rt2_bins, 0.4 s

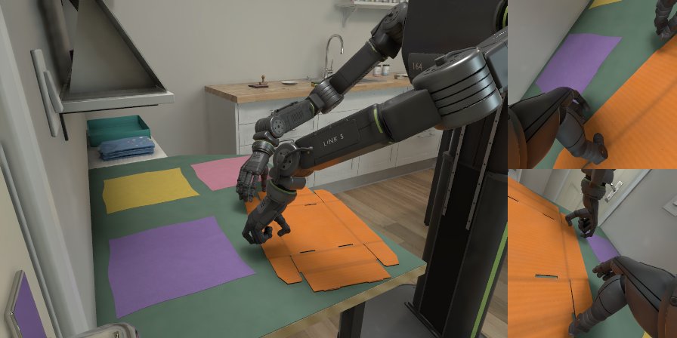R 551 -115 37, 9 11 -99, 66 74 14, 81, tips 12 -11 103, 18 89 104, 3 90 106, -10 90 102, -24 88 86. L 579 87 17, -25 3 -97, -96 11 25, 28, tips 13 -12 90, 13 -67 91, 5 -37 62, -8 -33 56, -18 -33 50. Base. Camera 768 672 435, -24 -90 -37, -97 26 -1

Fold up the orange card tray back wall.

0 141 118 115 131 126 127 1 128 128 128 128 128 128 128 128 128 128 128 128 128 128 128 129 128 121 128 129 128 169 128 128 128 128 128 128 128 128 128 128 128 128 128 128 128 128 128 128
